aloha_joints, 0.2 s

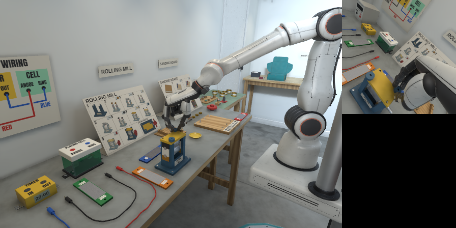R joints -32 -7 127 -12 24 4, 494 286 163, 4 4 -100, 89 46 6, 11, tips 14 51 175, 34 80 177, 5 87 178, -14 61 79, -31 59 72. Torso joints 498. Base. Camera -59 928 527, 63 -70 -33, -74 -67 0
[-0.554, -0.127, 2.214, -0.212, 0.411, 0.062, 0.08, 0.014, 0.051, 0.175, 0.034, 0.080, 0.177, 0.005, 0.087, 0.178, -0.014, 0.061, 0.079, -0.031, 0.059, 0.072, 0.498, 0.000, 0.000, 0.000]

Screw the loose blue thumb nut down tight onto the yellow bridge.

[-0.605, -0.125, 2.209, -0.534, 0.468, 0.478, 0.00, 0.029, 0.094, 0.155, 0.029, 0.061, 0.168, 0.007, 0.061, 0.166, -0.015, 0.061, 0.079, -0.030, 0.059, 0.073, 0.499, 0.000, 0.000, 0.000]
